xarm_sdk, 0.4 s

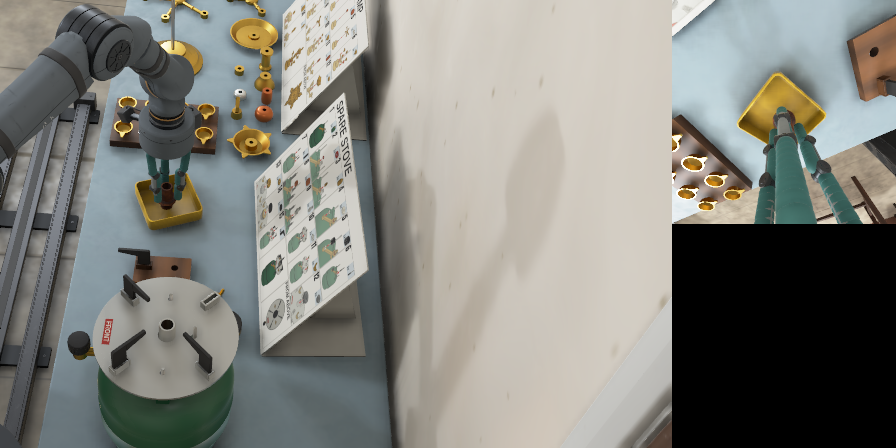R 463 411 50, 0 1 -100, 26 -97 -1, 30. Camera 568 -783 1391, 13 64 -76, 99 -3 15
arm.set_servo_cartesian([462.7, 411.2, 49.8, -179.6, -0.3, 14.8])
arm.set_gripper_position(197)

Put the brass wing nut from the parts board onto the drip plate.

arm.set_servo_cartesian([462.2, 411.7, 64.5, -179.6, -0.3, 14.8])
arm.set_gripper_position(240)
